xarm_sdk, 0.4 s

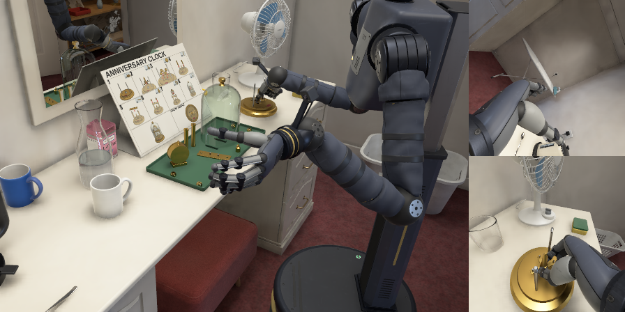R 389 -470 54, 47 -26 -85, -40 -91 6, 3, tips 17 34 124, 16 59 125, 7 45 63, -10 43 56, -22 42 51. L 447 562 379, 97 20 12, 19 -98 10, 96, tips 15 12 123, 21 -106 124, 4 -106 125, -13 -107 122, -28 -104 102. Camera 373 1229 762, 5 -86 -51, -99 -9 5
right.set_servo_cartesian([389.0, -469.5, 54.1, 176.2, -32.1, -21.9])
right.set_gripper_position(30)
right.move_thumb(17.0, 33.6, 124.0)
right.move_index(15.7, 58.9, 125.5)
right.move_middle(6.6, 45.0, 62.9)
right.move_ring(-10.0, 43.3, 55.8)
right.move_little(-21.8, 41.8, 50.9)
left.set_servo_cartesian([447.2, 561.8, 379.5, 41.2, -81.0, 150.3])
left.set_gripper_position(850)
left.move_thumb(15.0, 12.0, 123.1)
left.move_index(21.1, -105.7, 124.2)
left.move_middle(4.0, -106.2, 125.3)
left.move_ring(-12.6, -106.9, 121.5)
left.move_little(-28.2, -104.4, 102.2)

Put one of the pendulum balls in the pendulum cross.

right.set_servo_cartesian([388.8, -469.6, 47.1, 176.3, -32.2, -21.9])
right.set_gripper_position(0)
right.move_thumb(17.3, 42.0, 121.4)
right.move_index(16.7, 50.5, 122.7)
right.move_middle(6.6, 44.6, 63.3)
right.move_ring(-10.1, 43.2, 55.5)
right.move_little(-21.1, 41.0, 51.8)
left.set_servo_cartesian([447.2, 562.0, 379.4, 41.3, -81.0, 150.3])
